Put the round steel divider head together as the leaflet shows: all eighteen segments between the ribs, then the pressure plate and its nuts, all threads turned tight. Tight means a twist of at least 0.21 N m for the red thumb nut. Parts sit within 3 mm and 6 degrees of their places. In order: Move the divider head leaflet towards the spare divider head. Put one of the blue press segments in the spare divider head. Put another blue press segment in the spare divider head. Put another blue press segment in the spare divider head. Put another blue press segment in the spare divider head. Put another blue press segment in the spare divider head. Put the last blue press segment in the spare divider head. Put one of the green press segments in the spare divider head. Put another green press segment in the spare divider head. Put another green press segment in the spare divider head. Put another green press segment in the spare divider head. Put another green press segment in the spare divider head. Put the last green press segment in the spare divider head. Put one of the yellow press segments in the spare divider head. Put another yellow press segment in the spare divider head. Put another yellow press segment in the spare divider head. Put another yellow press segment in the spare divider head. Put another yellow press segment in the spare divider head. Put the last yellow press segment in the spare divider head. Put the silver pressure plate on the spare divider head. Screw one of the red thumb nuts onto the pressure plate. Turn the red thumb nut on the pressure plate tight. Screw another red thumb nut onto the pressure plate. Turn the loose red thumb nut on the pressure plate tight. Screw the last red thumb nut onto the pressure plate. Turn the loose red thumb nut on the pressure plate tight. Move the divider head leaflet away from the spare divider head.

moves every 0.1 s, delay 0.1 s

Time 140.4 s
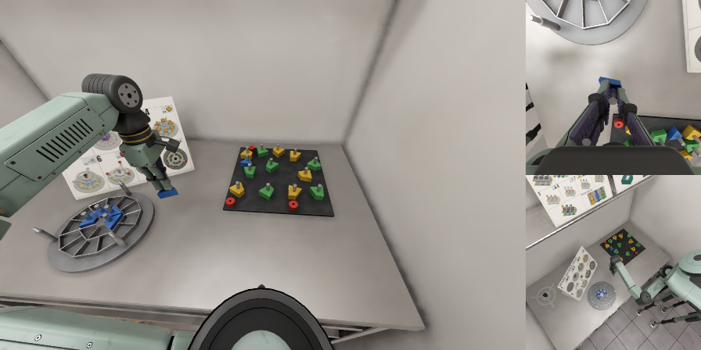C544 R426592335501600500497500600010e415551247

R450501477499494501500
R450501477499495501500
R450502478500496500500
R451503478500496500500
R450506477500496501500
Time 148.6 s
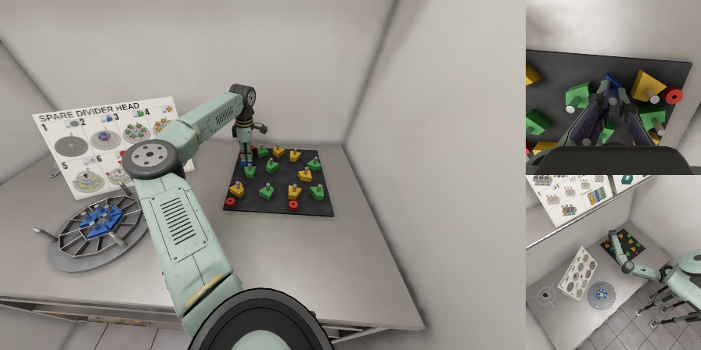C544 R483614396500600500500500600011e447561314

hold
R499491499
R496481497
R487470491
R478465484500501500500
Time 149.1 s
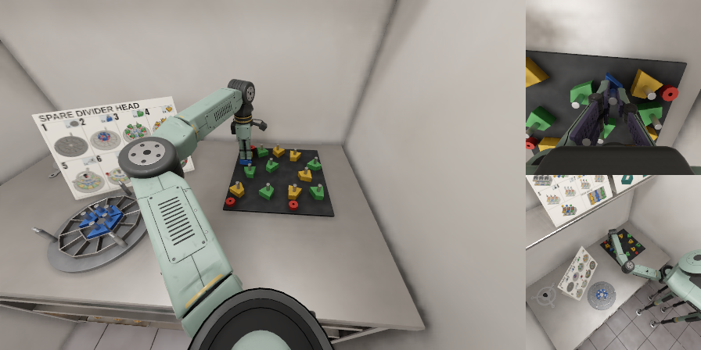C544 R480607395500600500500500600010e446557312

R468469477500502499500
R462477472500502500500
R457485469499503500500
R456490468499504500500
R455494468499504500500
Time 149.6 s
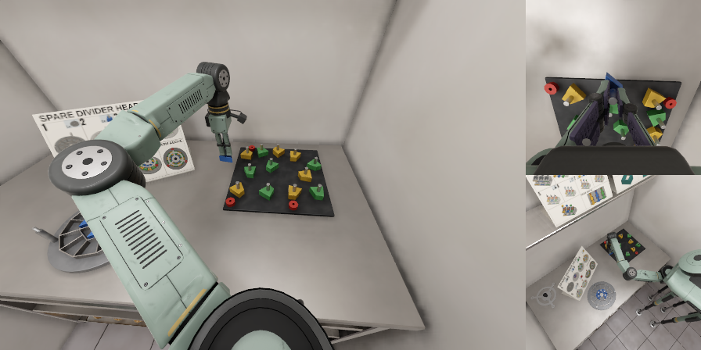C544 R463596382500600501504499600010e435552300

R455496467499504500500
R456498468499504500500
R455500467499504500500
R455500467499505500500
R456500468500505500500
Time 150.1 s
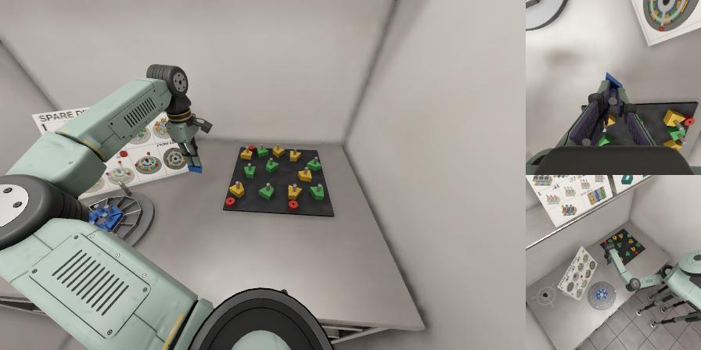C544 R439594364500600500511500599010e422552279

R456500468500505500500
R455500468499504500500
R456500468499504500500
R455500468500505500500
R455500467500505500500
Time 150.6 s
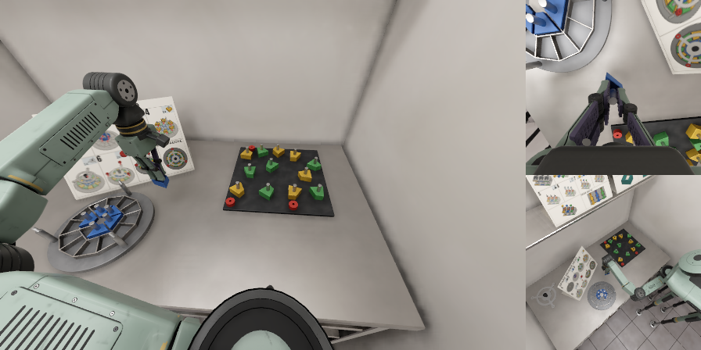C544 R416594347500600500520500598010e415555261

R455500467499504501500
R456500469499504501500
R456500468500504500500e501492474
R456500468500504500500e503488475
R454500467500503501500e502493479
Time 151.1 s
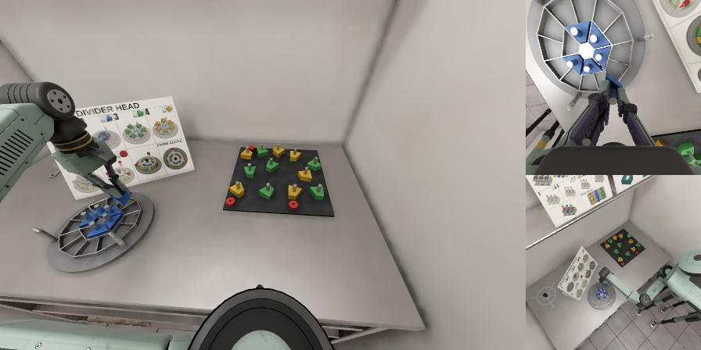C544 R389595327500600500529500596010e414554243

R456503469500503501500
R458507469
R470516478500502500500
R483524488
R493524495
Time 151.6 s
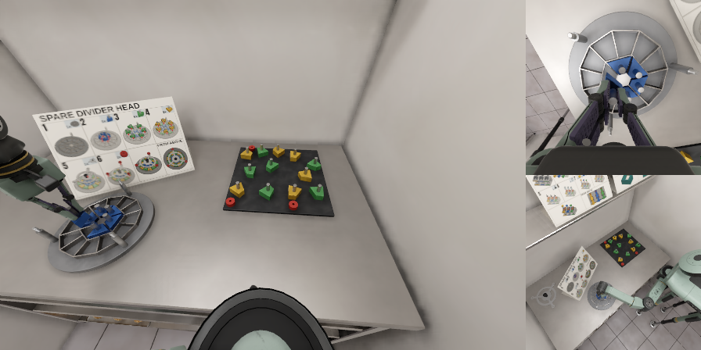C544 R372599315501600501533499595010e413557237

R499517499
R500508500
R500503501
hold
hold
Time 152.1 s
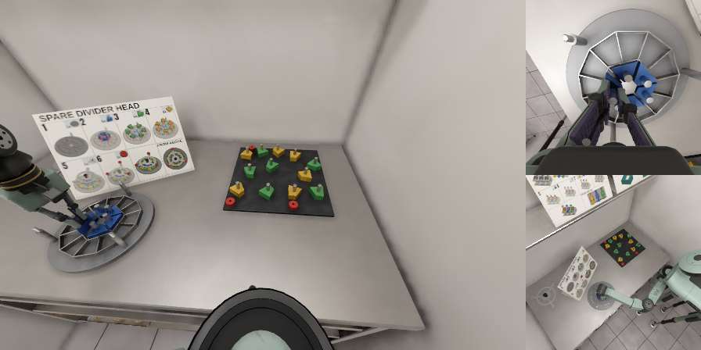C544 R371606314500600500533500595010e413561235

hold
R500502500500502500500
R500505500500504500500
R500506500500505500500
R501506500500504500500
R501505500500503500500
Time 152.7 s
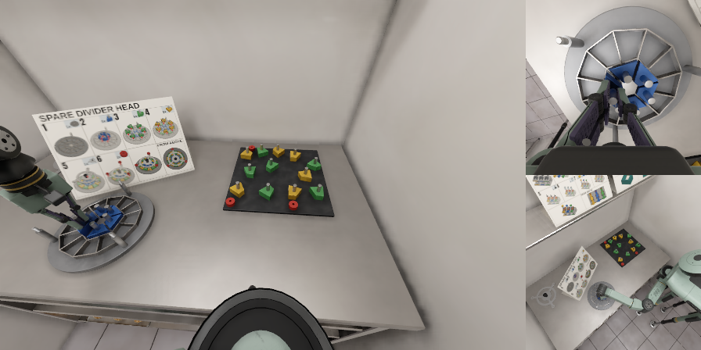C544 R371608314500600500538500593010e413562235

R500506500
R499506500
R500505500
R500505500
R500505500
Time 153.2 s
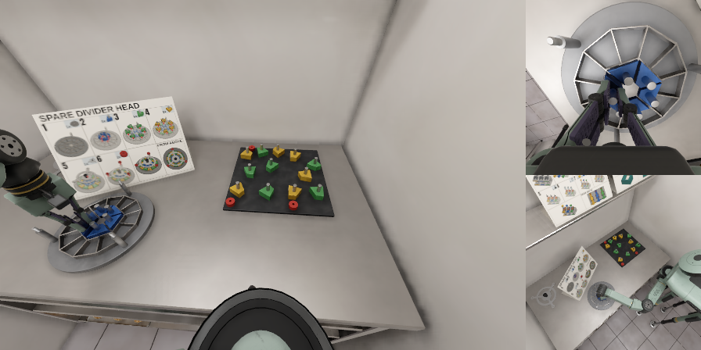C544 R371610314500600500540500592010e412563235

R500504500
R500503500
R500503500
R500503500500500500510
R500502500
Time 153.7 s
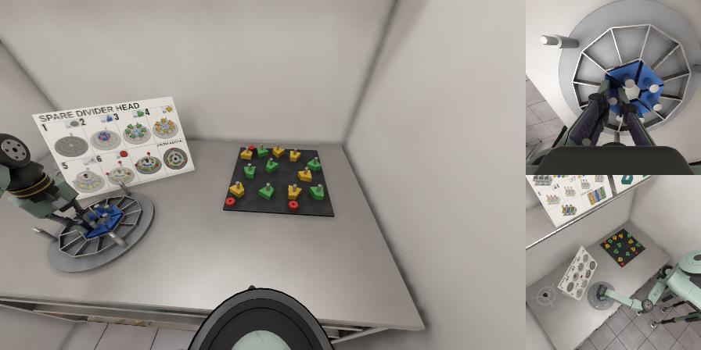C544 R371613314500600500539500592011e412564235

hold
hold
hold
hold
R500491500
R500479500
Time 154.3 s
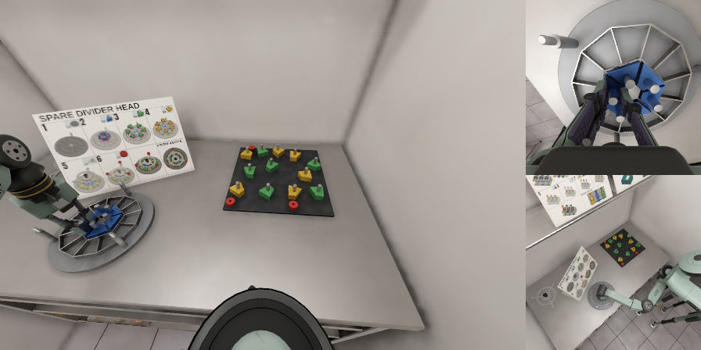C544 R371613314500600500539500592021e412565234

R502466501
R508460504
R524471514
R541489523
R550500529
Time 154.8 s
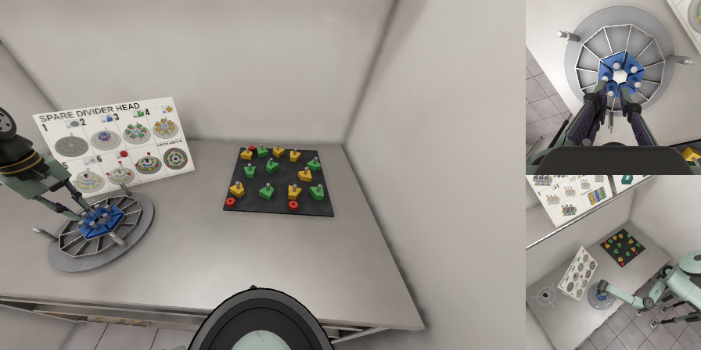C544 R378598318500600500539500592021e413557237

R551500530
R549500528
R550500528
R550500528
R550500529
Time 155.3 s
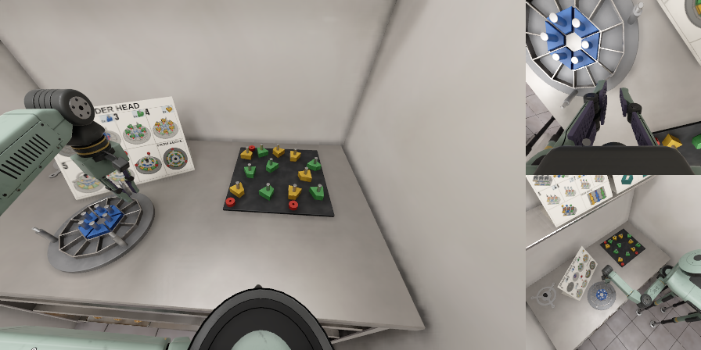C544 R405598333500600500539500592021e414555244

R550500529
R551500529
R549500528
R550500528
R551500529e511492535
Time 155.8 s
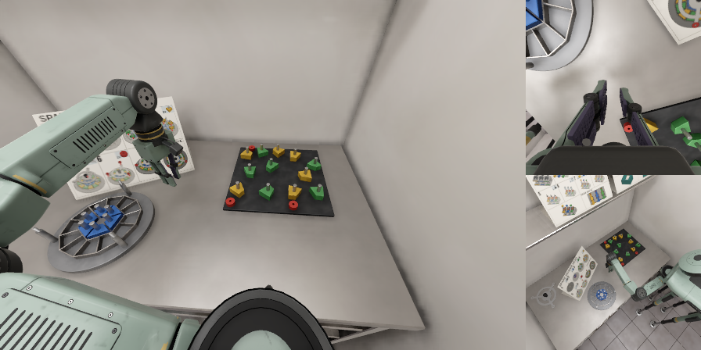C544 R434598350500600500539500592021e417552263

R550500529
R549500528
R550501528
R550502529
R550503529
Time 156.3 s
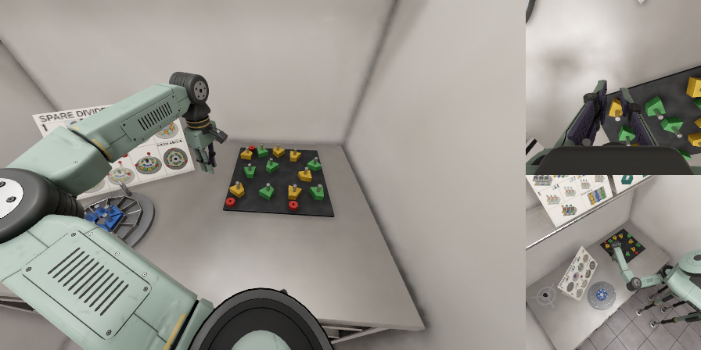C544 R457598364500600500539500592021e423549279

R550504528
R549506527
R543509524
R535511520
R522512513
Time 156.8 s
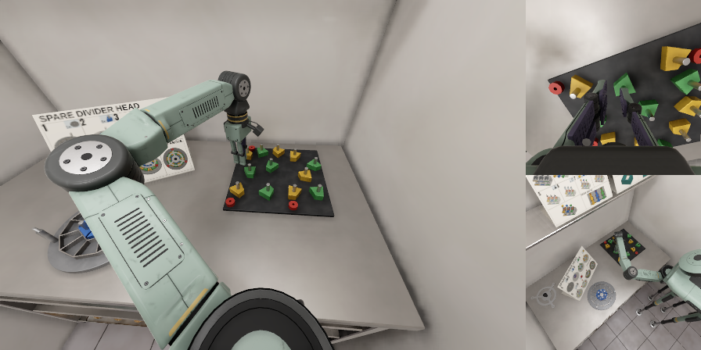C544 R482601378500600500539500592021e436549299

R512512507
R504508503
hold
hold
hold
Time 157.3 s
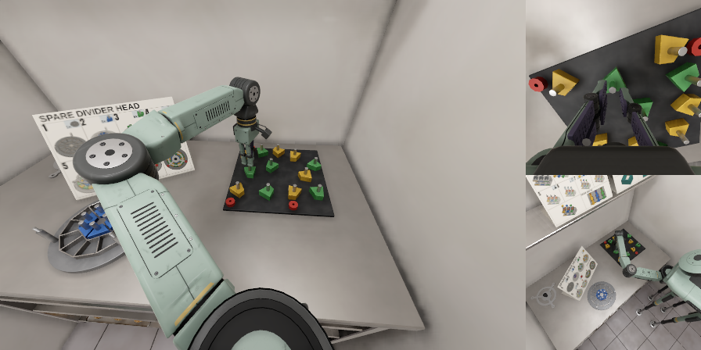C544 R487605381500600500539500592021e440552304

R500508500
R500516500
R500518500
R500516500
R500512500
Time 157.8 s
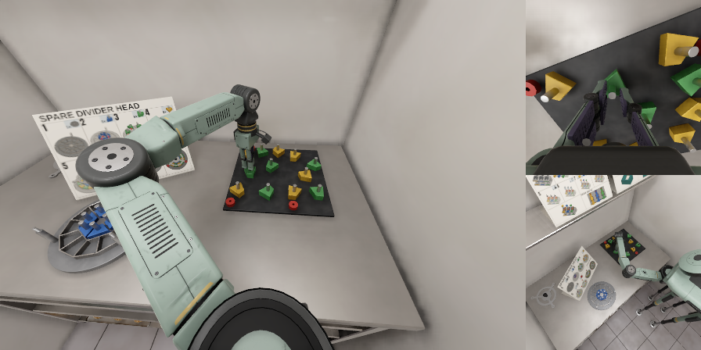C544 R487611381500600500539500592021e439554304

R500508500
R500504500
hold
hold
R500500500500500500486
hold
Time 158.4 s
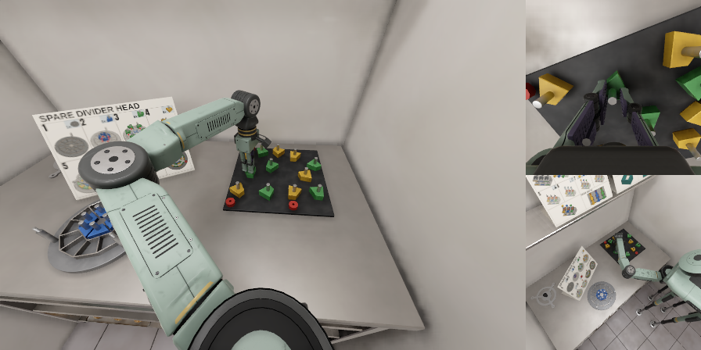C544 R487614381500600500539500592021e438556305

hold
hold
hold
hold
hold
